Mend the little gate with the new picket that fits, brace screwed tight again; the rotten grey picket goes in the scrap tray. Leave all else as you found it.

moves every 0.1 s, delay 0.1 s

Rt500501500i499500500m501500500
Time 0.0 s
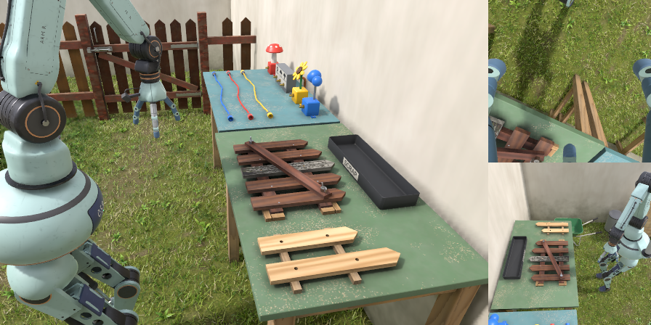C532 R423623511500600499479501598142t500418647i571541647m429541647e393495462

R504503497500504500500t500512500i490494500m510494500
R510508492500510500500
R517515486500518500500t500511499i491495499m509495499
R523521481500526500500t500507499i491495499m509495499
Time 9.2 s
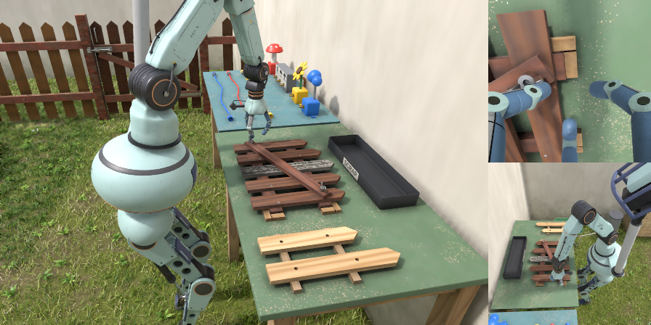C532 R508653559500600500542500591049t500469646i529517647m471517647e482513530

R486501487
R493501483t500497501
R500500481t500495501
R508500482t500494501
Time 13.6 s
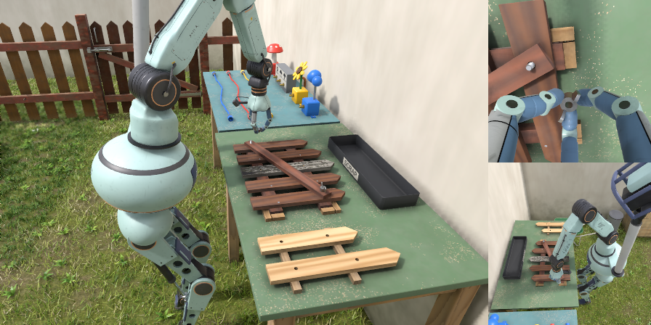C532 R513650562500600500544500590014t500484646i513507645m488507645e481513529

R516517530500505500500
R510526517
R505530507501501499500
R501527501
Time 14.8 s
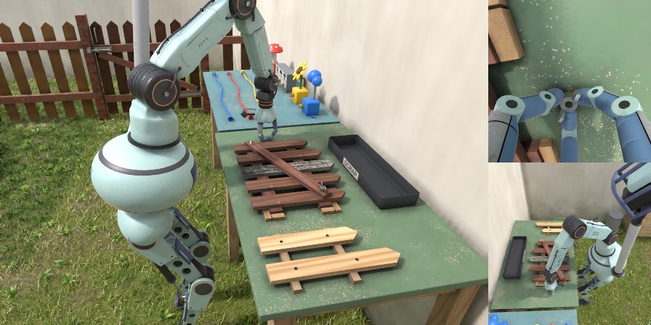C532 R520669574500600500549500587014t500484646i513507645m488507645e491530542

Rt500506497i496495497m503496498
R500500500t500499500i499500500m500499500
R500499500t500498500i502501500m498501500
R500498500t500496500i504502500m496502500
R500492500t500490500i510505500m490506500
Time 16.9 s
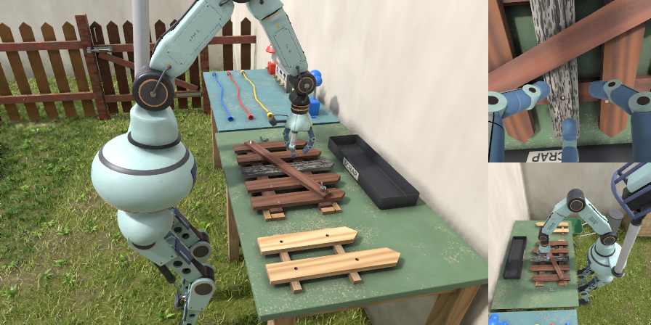C532 R545648509500600501539499592050t500467646i529516647m472516646e494515503

R521497445499498500500
R521497446499498500500
R521498447499497500500
R519498452
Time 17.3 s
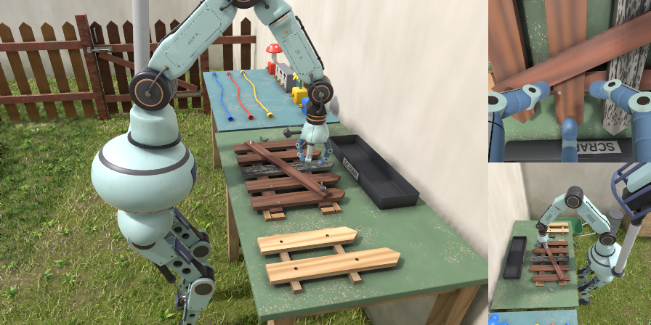C532 R553647485500600501536500593050t500467646i529516647m472516646e498517492

R516498458499498499500
R512498468
R509499477499499500500
R506499486
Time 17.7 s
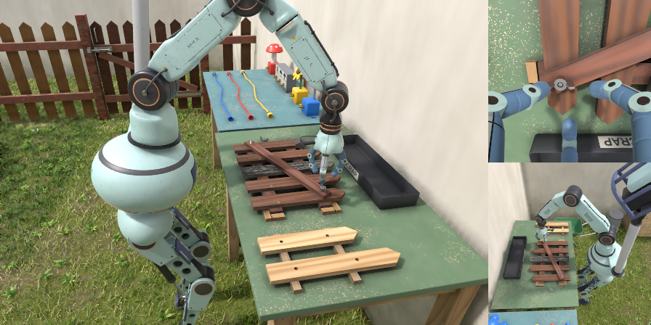C532 R560646468500600500533500594050t500467646i529516647m472516646e501521483

hold
hold
hold
hold
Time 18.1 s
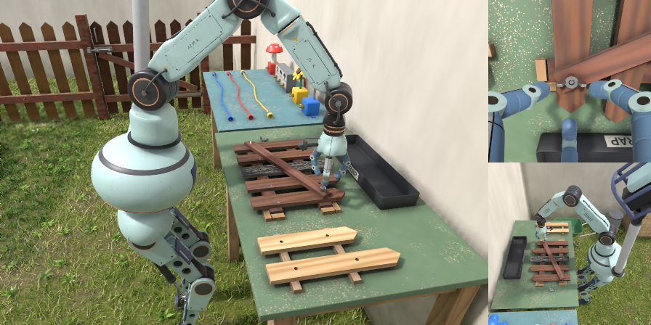C532 R561646466500600500533500594050t500467646i529516647m472516646e501522481

R496504508
R492509516
R490510519
R490510517
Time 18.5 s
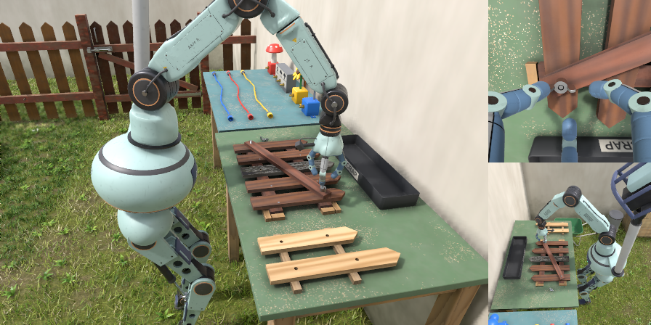C532 R559648470500600499533501594050t500467646i529516647m472516646e501522483

R495511508
R501512497
R504511491
R507508490
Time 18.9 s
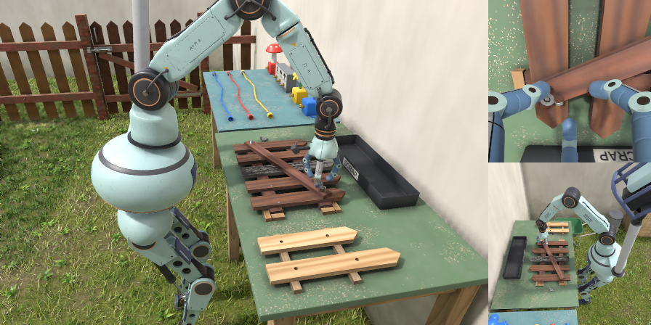C532 R557653472500600499533501594050t500467646i529516647m472516646e503523484

R512503491
R515501494
R517500500
R516500506
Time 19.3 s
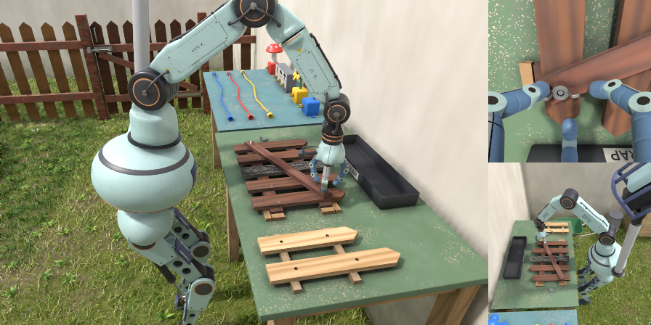C532 R562655469500600500533501594050t500467646i529516647m472516646e506527482

R513499512
R508499516t500502500
R501500517
R495500517t500504500
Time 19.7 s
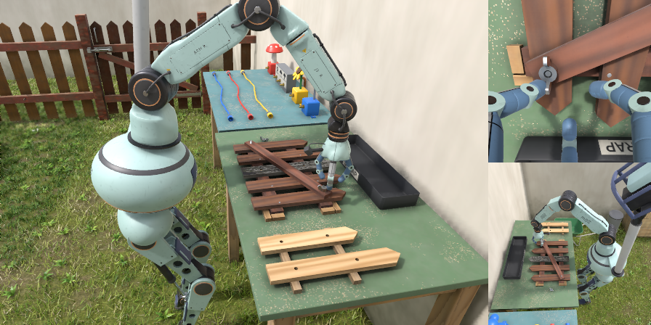C532 R567654474500600499533501594052t500464647i529516647m472516646e508529485

R489500514t500505499
R483500510501500500500t500505499
R481500502t500504499
R481500495
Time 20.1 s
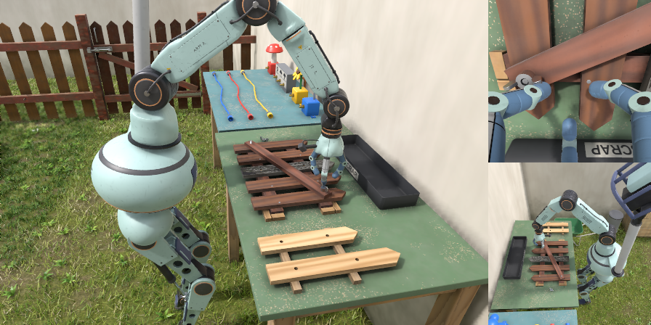C532 R562654479500600500532500595048t500469646i529516647m472516646e506527487

R486500490
R491501486t500497501
R497501483t500496501
R503500482t500495501
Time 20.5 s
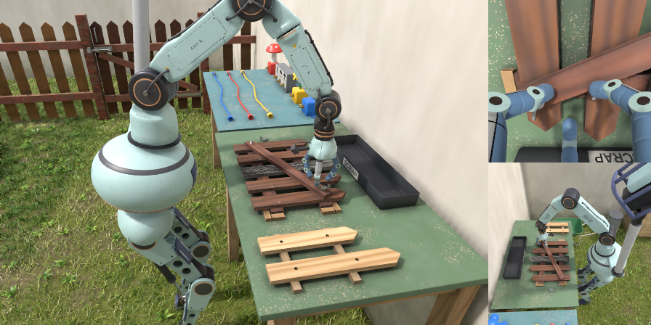C532 R557654475500600500533500594046t500472646i529516647m472516646e504524485

R510500485t500494501
R515500489t500494501
R517500496t500495501
R518499503t500497501
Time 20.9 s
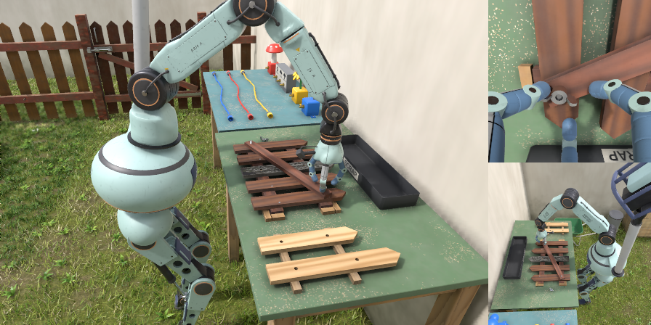C532 R561654469500600500533500594050t500466647i529516647m472516646e505526482

R515500509
R511500514t500501500
R505500517t500503500
R499500517t500504499
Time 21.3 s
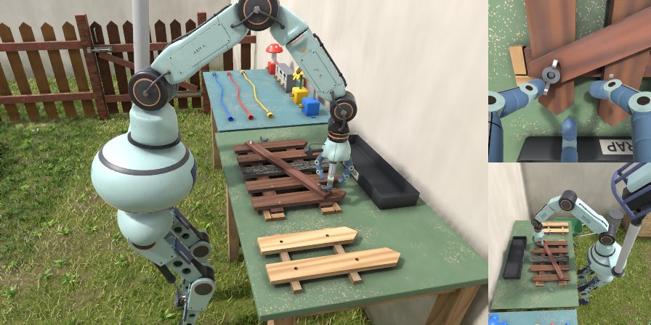C532 R567654473500600500533500594053t500462648i529516647m472516646e507529484

R492500515t500506499
R486500512t500507499
R482500507t500506499
R480500501t500504499
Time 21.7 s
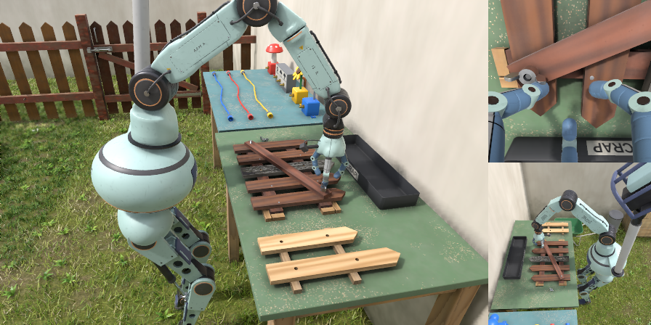C532 R564654479500600500532500595049t500467647i529516647m472516646e506527487

R483500493
R487500487t500499500
R493501484t500497501
R500500483t500496501
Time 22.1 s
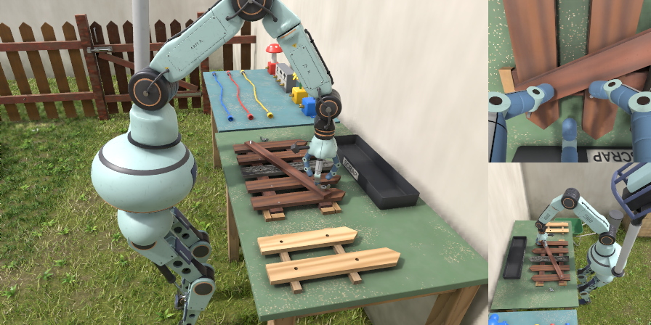C532 R557654475500600500533500595046t500472645i529516647m472516646e503524486

R506500484t500495501
R512500487t500494501
R516500492t500494501
R518500498
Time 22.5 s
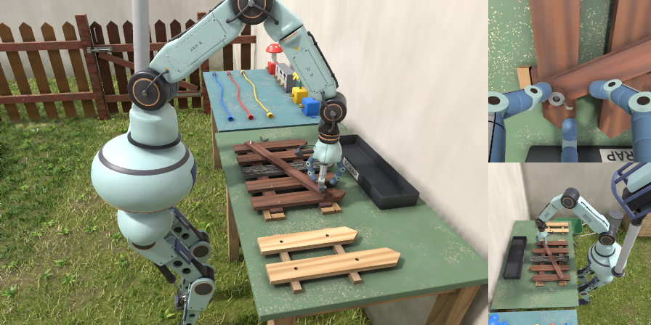C532 R560654469500600500533500594049t500468646i529516647m472516646e504525483

R517500505
R514500511
R508500515
R502500517t500503500
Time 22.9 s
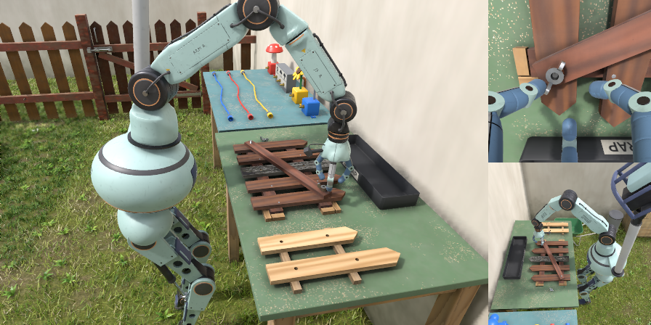C532 R567654472500600500533500594053t500462647i529516647m472516646e507529483

R495500516t500505500
R490499513t500506499
R491492508t500507499
R495485500
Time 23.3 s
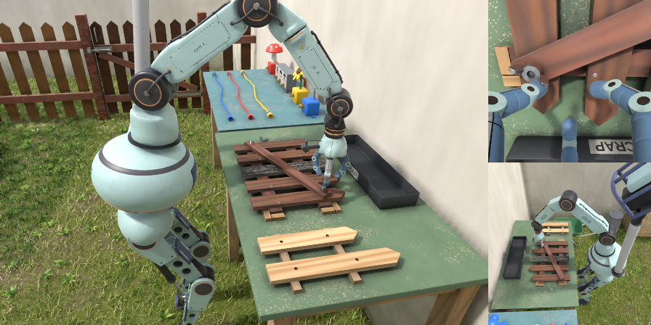C532 R565653478500600500533500595051t500465647i529516647m472516646e506527487

R489483477t500503499
R483484458t500500499
R487490468t500499500
R495497488t500498500
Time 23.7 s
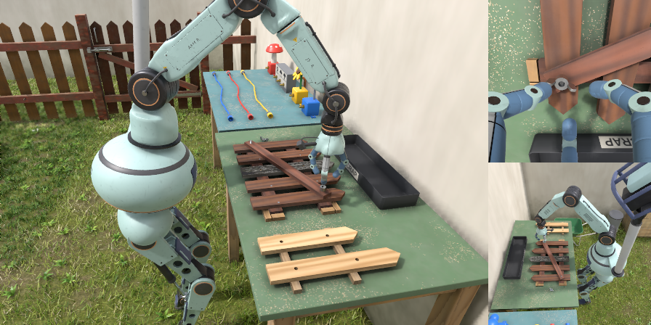C532 R560646467500600500533500594048t500469646i529516647m472516646e501522483

hold
hold
R494501509500504500500t500493500i505503500m494503500
R488501519500508500500t500486500i512507500m488507500
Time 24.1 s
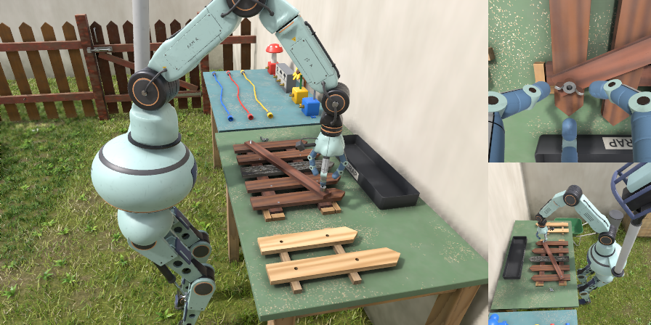C532 R559646466500600500534500594050t500467646i529516647m472516646e501521481

R481501531500512500500
R476502540500516500500
R472502545500518500500i503502500
R470502548500520501500
